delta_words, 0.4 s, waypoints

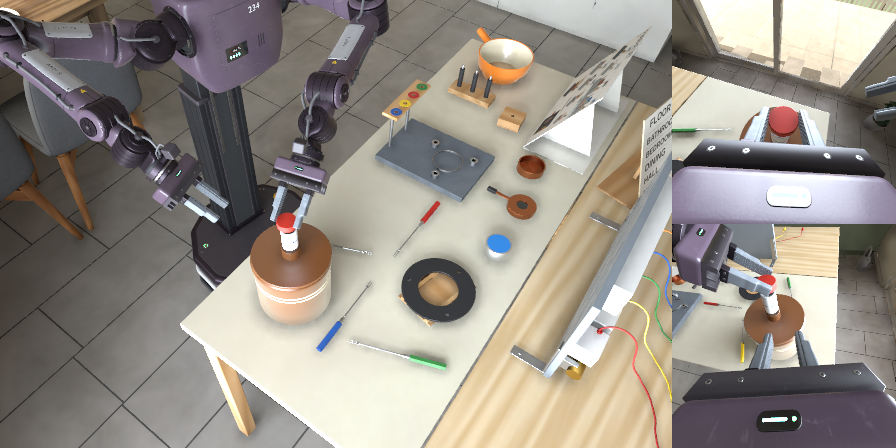R -250 880 737, 76 59 -28, -35 0 -94, 32. L -105 888 715, -31 58 -75, -92 0 38, 42. Base. Camera 1987, 0 78 62, 100 0 0

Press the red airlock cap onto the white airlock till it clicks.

R right 0 tipaway 0 L away 1 ccw 1 close 12 B500500500
